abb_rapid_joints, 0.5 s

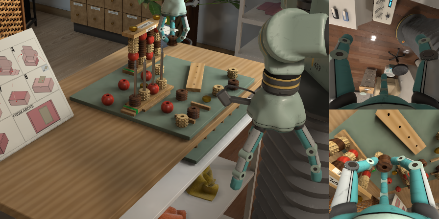R joints 84 90 -83 79 -126 111 53, 340 -664 159, 0 0 -100, 16 99 0, 33, tips 0 -24 146, 21 13 145, -21 12 146. L joints -22 127 27 114 -86 92 -81, 390 357 310, 0 0 -100, 0 -100 0, 142, tips 0 82 147, 71 -41 147, -71 -41 147. Torso joints 427. Base. Camera 731 1064 826, -19 -86 -48, -98 19 3
T_ROB_R: MoveAbsJ [83.6,90.2,-82.6,79.5,-125.9,110.6,52.9], vmax, fine, tool0;
T_ROB_R: g_MoveTo 33.0;
T_ROB_R: Set_thumb [0.0,-23.9,145.9];
T_ROB_R: Set_index [21.2,12.6,145.3];
T_ROB_R: Set_middle [-21.5,12.4,145.8];
T_ROB_L: MoveAbsJ [-22.2,126.7,27.4,114.5,-86.2,92.0,-80.7], vmax, fine, tool0;
T_ROB_L: g_MoveTo 142.1;
T_ROB_L: Set_thumb [0.0,82.0,146.6];
T_ROB_L: Set_index [71.1,-41.0,146.5];
T_ROB_L: Set_middle [-71.1,-41.0,146.5];
Set_torso [426.8];
Set_base [0.0,0.0,0.0];

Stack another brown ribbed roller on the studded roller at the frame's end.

T_ROB_R: MoveAbsJ [97.5,82.7,-85.0,92.5,-134.2,128.0,66.4], vmax, fine, tool0;
T_ROB_R: g_MoveTo 18.0;
T_ROB_R: Set_thumb [0.0,-10.0,139.9];
T_ROB_R: Set_index [4.4,2.7,136.5];
T_ROB_R: Set_middle [-3.6,2.3,136.9];
T_ROB_L: MoveAbsJ [-22.0,126.8,27.2,114.5,-86.0,91.8,-80.7], vmax, fine, tool0;
Set_base [0.2,-0.1,0.0];
